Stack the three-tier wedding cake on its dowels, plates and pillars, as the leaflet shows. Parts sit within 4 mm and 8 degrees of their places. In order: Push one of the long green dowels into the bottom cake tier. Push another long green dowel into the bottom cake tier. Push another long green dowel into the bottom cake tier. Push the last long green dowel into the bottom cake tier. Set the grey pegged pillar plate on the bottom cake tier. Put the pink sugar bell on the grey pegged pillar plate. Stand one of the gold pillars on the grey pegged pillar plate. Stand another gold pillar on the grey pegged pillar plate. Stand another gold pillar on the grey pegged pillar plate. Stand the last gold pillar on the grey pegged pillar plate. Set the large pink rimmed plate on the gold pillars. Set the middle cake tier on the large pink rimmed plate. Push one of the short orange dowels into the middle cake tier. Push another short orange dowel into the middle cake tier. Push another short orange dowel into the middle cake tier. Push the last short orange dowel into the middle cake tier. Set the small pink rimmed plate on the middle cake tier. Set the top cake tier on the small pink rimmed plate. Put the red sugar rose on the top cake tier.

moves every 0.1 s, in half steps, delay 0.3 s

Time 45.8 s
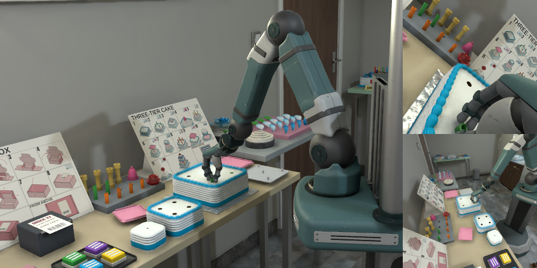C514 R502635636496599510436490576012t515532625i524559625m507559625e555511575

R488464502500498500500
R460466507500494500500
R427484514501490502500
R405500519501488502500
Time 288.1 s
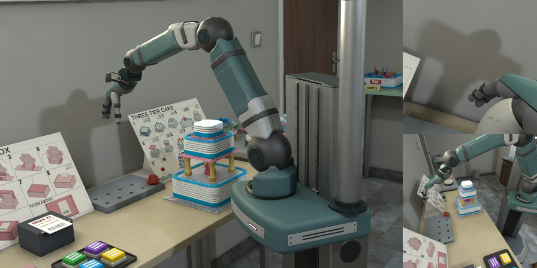C514 R419582654484598490448500585095t515493624i524600625m506603625e508513576

R565552563494492478500t501508500i500498500m500499500
R551578548496498487500t501500500i500499500
R535596530t500499500i501500500m500498500
R520606517i500501500m500498500
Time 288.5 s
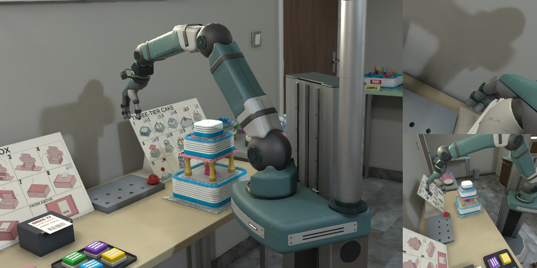C514 R435585668505599486443514581074t515503624i524590625m506593625e507518585

R512608511500502500500
R511608509500504500500
R510606508
R508600506
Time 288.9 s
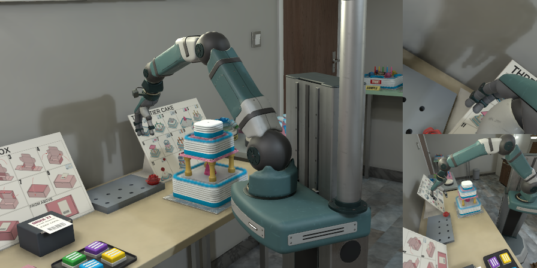C514 R443605676511598484444519580072t515504624i524590625m506591625e505524593

R507580505
R504554504501502501500
R503526503
hold
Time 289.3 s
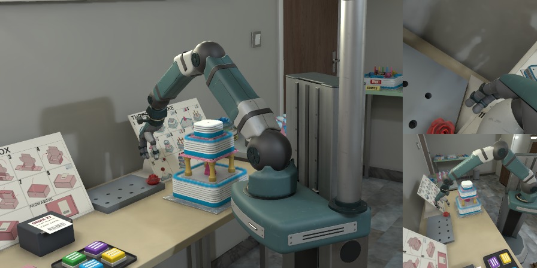C514 R445628677511598484445520581072t515504624i524590625m506590625e502531599

R501500499
hold
R500502500t500501500
R499514499t500505500i500498500m500498500
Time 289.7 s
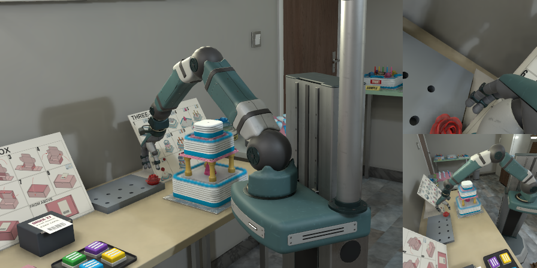C514 R446636678510598484446519582072t515504624i524590625m506590625e501534601

R499530496t500501500i501500500m500499500
R500538497t500504500i500497500m500497500
R500536500t500499500i500499500m500499500
R500532500
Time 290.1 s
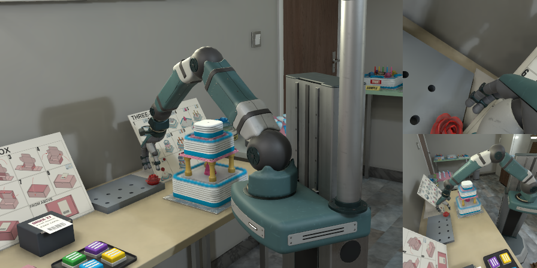C514 R446638678510598484446519582069t515506624i524589625m506590625e501535602

R499526499t500505500i500494500m500494500
R500518500t500512500i500488500m500488500
R500510500i500488500m500488500
Rt500511500i500488500m500488500
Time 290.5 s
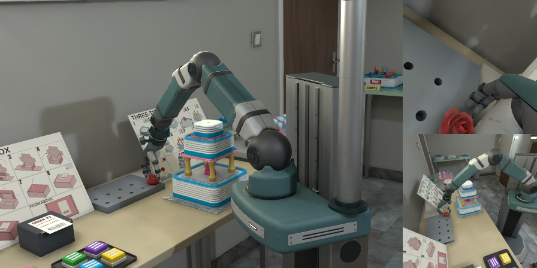C514 R446645677510598484446519582067t515506624i524588625m506588625e500538604

Rt500510500i500503500m500503500
Rt500499500i500499500m500499500
Rt500503499i499497499m500497499
Ri499493499m500493498
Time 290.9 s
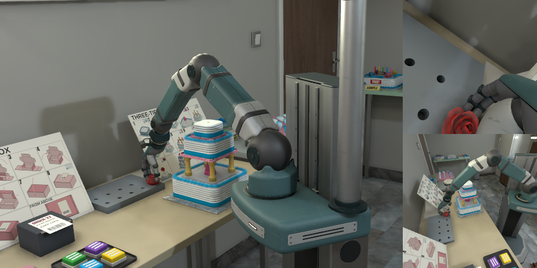C514 R446647678510598484446519582045t515517625i524577626m506577626e499539604

Rt501505499i499494499m500494499
Rt501506499i500495500
R501500499i500496500
hold
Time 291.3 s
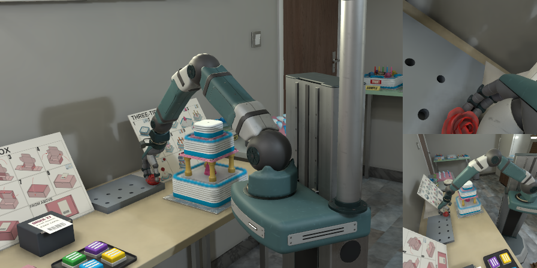C514 R446648677510598484446519582045t515517624i524577625m506577625e499539604

hold
R500500500497500497500
R500500500495500497500
R499500501495500497500
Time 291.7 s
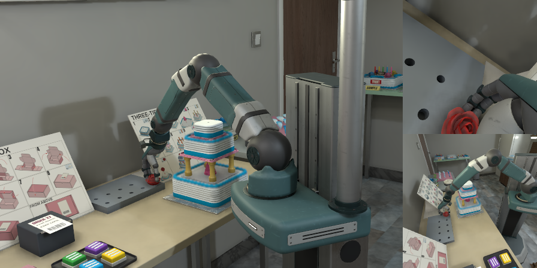C514 R446648677510598484446519582044t515517624i524577625m506576625e499539604

R499498501495500497500
R499498501495500497500
hold
R499496501497500497500
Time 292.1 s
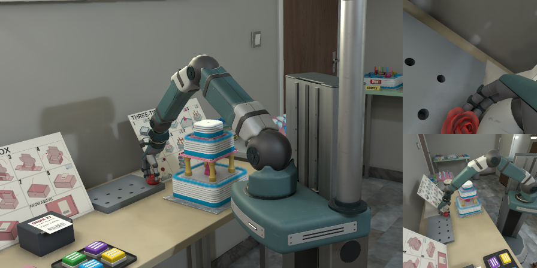C514 R446648678512598482446522581044t515517624i524577625m506576625e499540605

R499494501495500497500
R499484501
R500472500
R500454500
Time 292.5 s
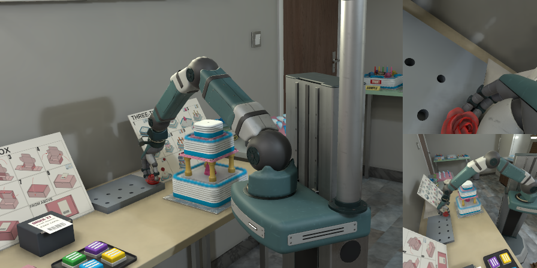C514 R446647678514597479447526581044t515517624i524577625m506576625e498542606

R501442499
R503420497
R506402492
R511394485
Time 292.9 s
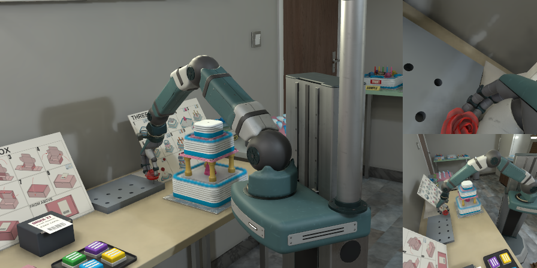C514 R445641678515596477447527580044t515517624i524576625m506576625e499540605

R514394480
R514394480
R514396480
R515396478
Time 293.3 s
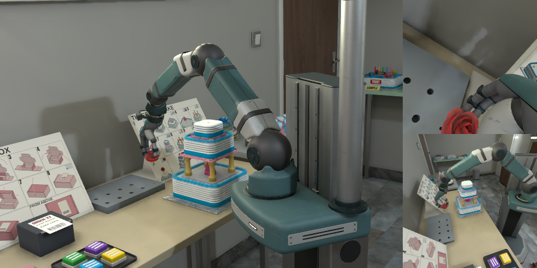C514 R447621676515596477447527580044t515517624i524576625m506576625e503530599

R518396478
R527400479499502499500
R541408477
R564426475500500497500
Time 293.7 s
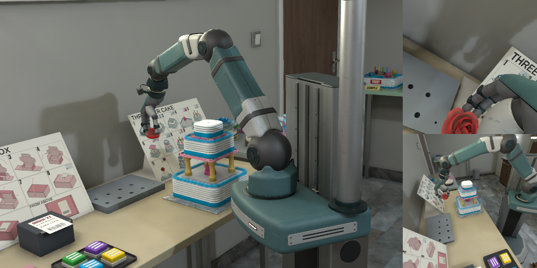C514 R450598671515596477447527580044t515517624i524576625m506576625e509520590

R585448475502498496500
R599472478502498493500
R603490483502498493500
R601498484502500493500
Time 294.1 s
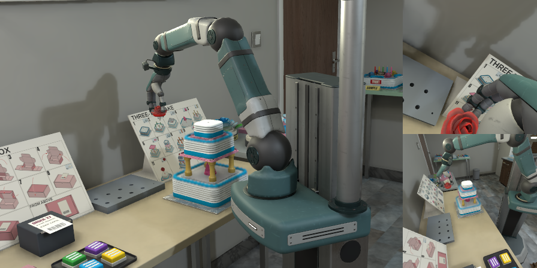C514 R462577666516596478448527581044t515517624i524576625m506576625e519510579

R597502483502500493500
R584506483500504494500
R572510484499510499500
R557510486499510499500
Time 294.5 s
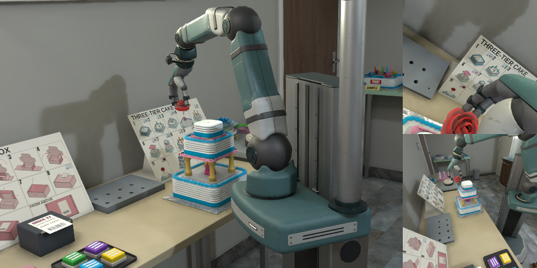C514 R484575661520596480448528581044t515517624i524576625m506576625e528505569

R545508487499508499500
R526506493
hold
hold
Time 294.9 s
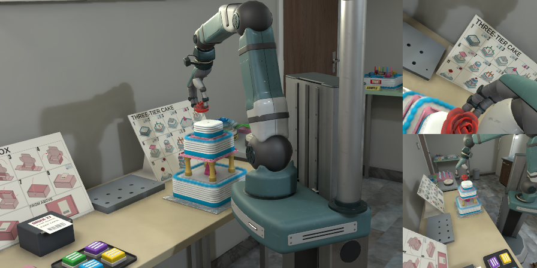C514 R496576658520596479453529584044t515517624i524576625m506576625e532504564

hold
R500510497
R499520496
R499518499
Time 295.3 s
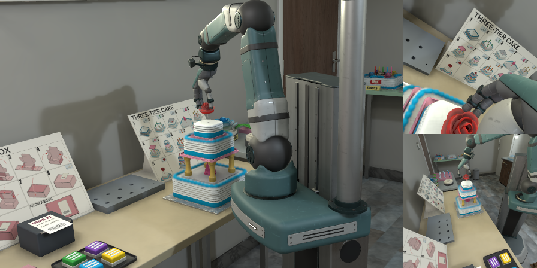C514 R500577657520595478455529584044t515517624i524576625m506576625e533503563

R500512500
R500510500
R500510500
R500508500
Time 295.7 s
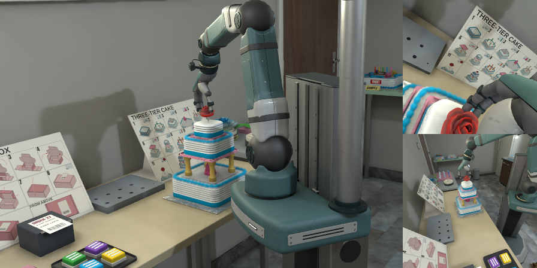C514 R500580656520595478455529584044t515517624i524576625m506576625e533503563

R500508500
hold
hold
hold
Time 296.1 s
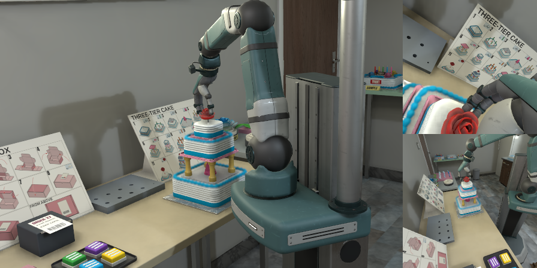C514 R500582657520595478455529584044t515517624i524576625m506576625e532503564

R497506500
R496512501t500505500i500497500m500498500
Rt500502500i500499500m500499500
R500502500t500499500i500501500m500501500
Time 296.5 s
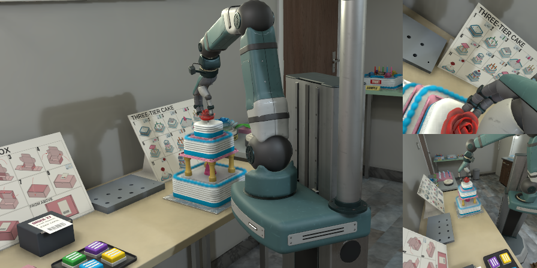C514 R500583657520595478455529584044t515517624i524576625m506576625e532503564

R500500500t500497500i500504500m500504500
Rt500495500i500506500m500506500
Rt500490500i500509500m500510500
Rt500493500
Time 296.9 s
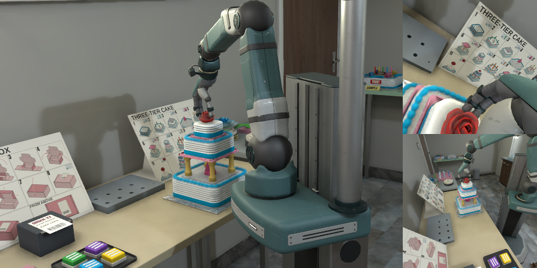C514 R499584657520595478455529584047t515515624i524577626m506576626e532504565

Rt500496500m500505500
Ri500503500
hold
Ri500502500
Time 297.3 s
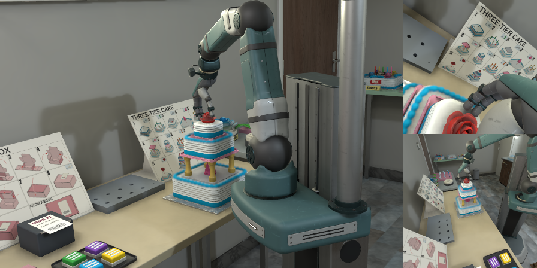C514 R499584657520595478455529584063t515507624i524585626m506586626e532504565

hold
Ri500502499
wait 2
R500478500
R501456499
R505446485i500499501
R510446469
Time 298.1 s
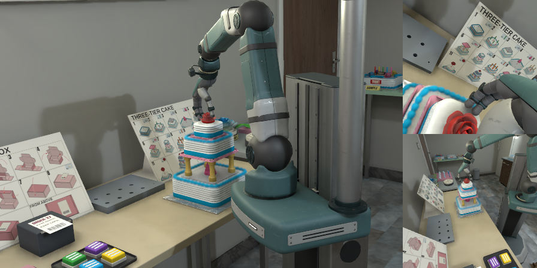C514 R499584657520595478455529584065t515507624i524587625m506587626e532504565

R517444450
R522446437500500500500
R520456444
R515470463
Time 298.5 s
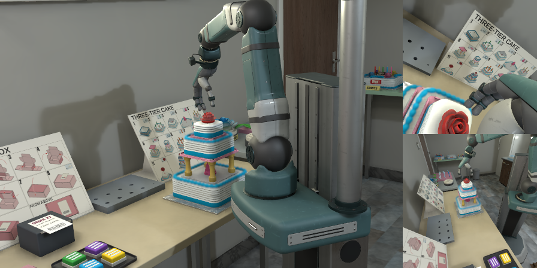C514 R500574653520595478455529584065t515507624i524587625m506587626e534502559

R507484483
hold
R500500500
hold
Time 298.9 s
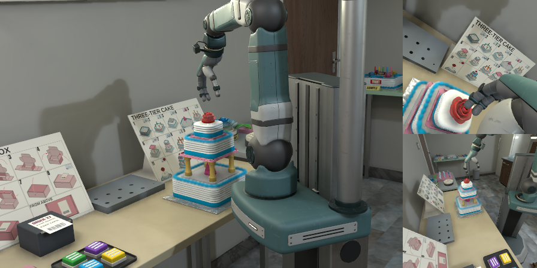C514 R504564642520596479455528584065t515507624i524587626m506587626e538501547

hold
hold
hold
hold
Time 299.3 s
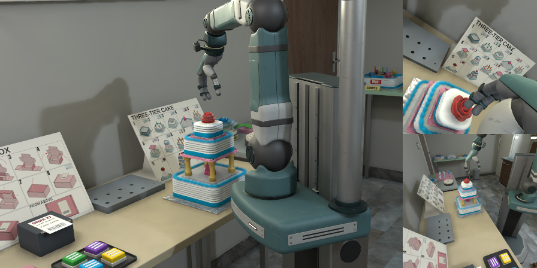C514 R505564642520595478455529584065t515507624i524587626m506587626e538501546

hold
hold
hold
hold
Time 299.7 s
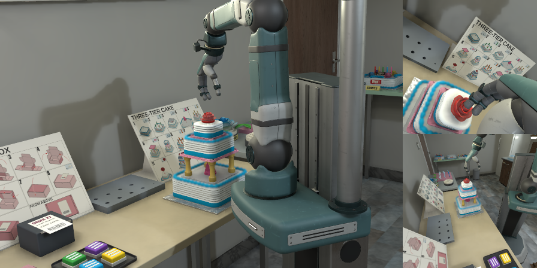C514 R505564642520595478455529584065t515507624i524587626m506587626e538501546

done
